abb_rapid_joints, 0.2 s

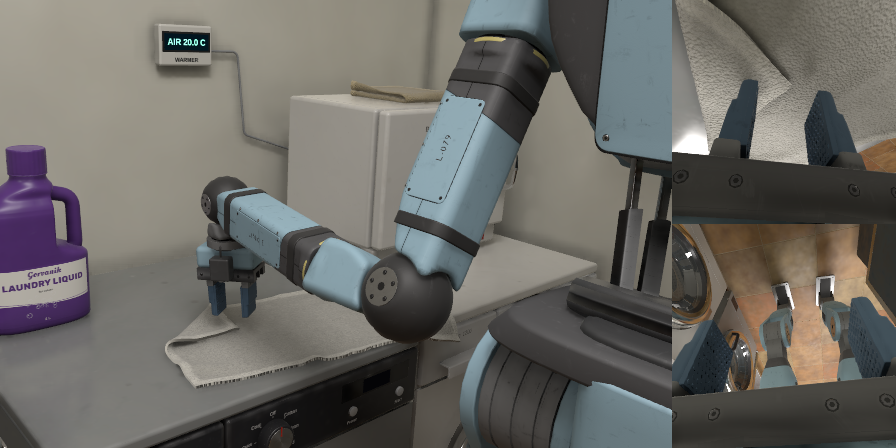R joints 34 -8 -38 78 16 -110 41, 589 33 1030, 0 0 -100, 0 -100 0, 94. L joints -28 -3 89 100 31 -99 -51, -119 671 898, 5 -6 -100, 57 -82 7, 40. Torso joints 502. Camera -694 -201 1328, 65 72 -27, 75 -66 5
T_ROB_R: MoveAbsJ [34.5,-8.0,-37.6,78.2,15.7,-109.9,41.3], vmax, fine, tool0;
T_ROB_R: g_MoveTo 94.0;
T_ROB_L: MoveAbsJ [-27.6,-3.1,89.4,100.4,30.7,-99.2,-50.7], vmax, fine, tool0;
T_ROB_L: g_MoveTo 40.0;
Set_torso [502.4];

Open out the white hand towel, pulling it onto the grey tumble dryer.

T_ROB_L: MoveAbsJ [-26.9,-3.3,88.7,98.0,29.6,-96.9,-51.2], vmax, fine, tool0;
